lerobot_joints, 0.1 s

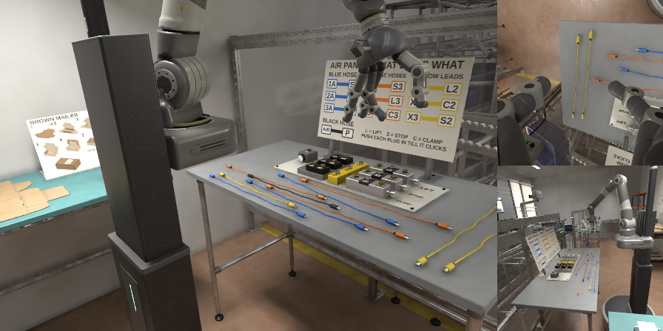R joints 65 11 28 118 -48 53 -116, 394 -384 358, -3 -37 -93, 5 93 -38, 78, tips 0 -52 176, 30 125 157, 0 49 178, -30 125 157. Torso joints 910. Base. Camera -375 -801 521, 58 75 -32, 77 -63 -8
{"j1.pos": 65.4, "j2.pos": 10.9, "j3.pos": 28.5, "j4.pos": 117.5, "j5.pos": -47.9, "j6.pos": 52.7, "j7.pos": -116.2, "grip.pos": 51, "thumb_x.pos": 0.0, "thumb_y.pos": -51.9, "thumb_z.pos": 176.0, "index_x.pos": 30.3, "index_y.pos": 124.6, "index_z.pos": 156.8, "middle_x.pos": 0.0, "middle_y.pos": 49.3, "middle_z.pos": 178.0, "ring_x.pos": -30.3, "ring_y.pos": 124.6, "ring_z.pos": 156.8, "t1.pos": 910.1, "forward.pos": 0.0, "left.pos": 0.0, "turn_left.pos": 0.0}

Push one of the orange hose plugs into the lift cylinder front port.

{"j1.pos": 60.6, "j2.pos": 10.3, "j3.pos": 24.6, "j4.pos": 120.2, "j5.pos": -51.3, "j6.pos": 47.0, "j7.pos": -108.8, "grip.pos": 51, "thumb_x.pos": 0.0, "thumb_y.pos": -51.6, "thumb_z.pos": 176.0, "index_x.pos": 30.3, "index_y.pos": 125.5, "index_z.pos": 156.8, "middle_x.pos": 0.0, "middle_y.pos": 49.5, "middle_z.pos": 177.8, "ring_x.pos": -30.3, "ring_y.pos": 125.5, "ring_z.pos": 156.8, "t1.pos": 909.8, "forward.pos": 0.0, "left.pos": 0.0, "turn_left.pos": 0.0}
